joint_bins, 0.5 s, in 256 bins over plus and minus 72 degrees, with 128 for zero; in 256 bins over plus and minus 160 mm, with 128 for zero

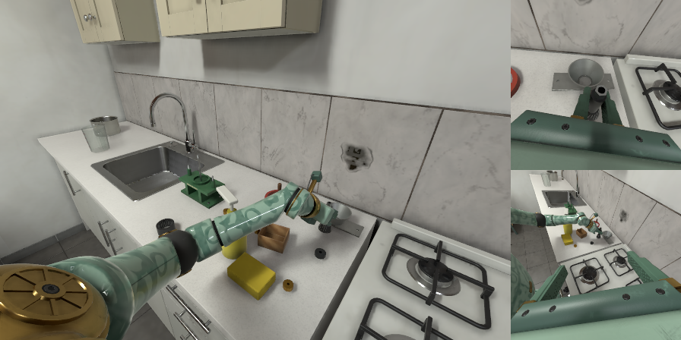R joints 71 47 -7 130 -114 110 -44, 378 -168 1317, 43 76 -48, 89 -28 35, 110. L joints 48 36 -36 84 -161 57 4, 689 285 978, 81 -15 -57, -17 -99 1, 20. Torso joints 351. Base. Head 44 27. Camera 127 63 1417, 64 62 -46, 69 -72 0

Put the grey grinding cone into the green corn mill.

128 128 128 128 128 128 128 255 128 132 129 133 128 131 129 28 128 128 128 128 128 128
